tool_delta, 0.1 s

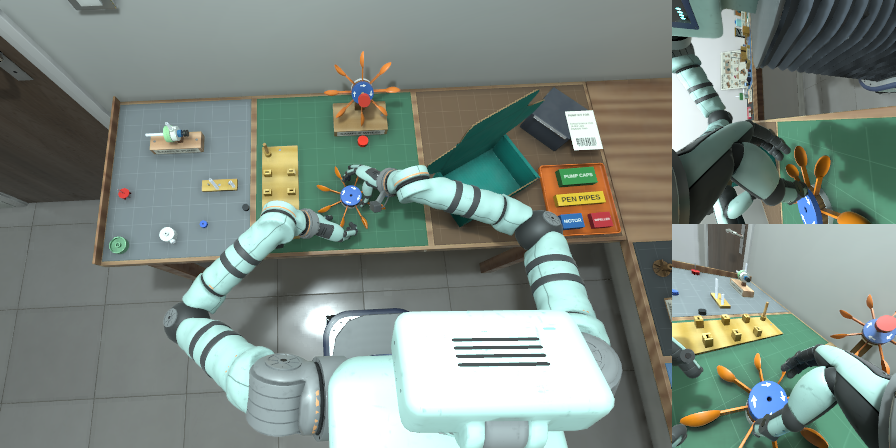R 45 903 338, -34 92 -19, -49 0 87, 66, tips 12 0 104, 18 79 106, 4 79 106. L 7 897 251, 27 80 54, -89 -2 46, 40, tips 13 -13 104, 18 -66 106, 3 -66 105. Base. Camera 967, 0 96 27, 100 0 0

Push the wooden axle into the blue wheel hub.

R500500499500500500501t500500500i500500500m500500500 L490501487500500500532t500519500i500482499m500482500 B500500500
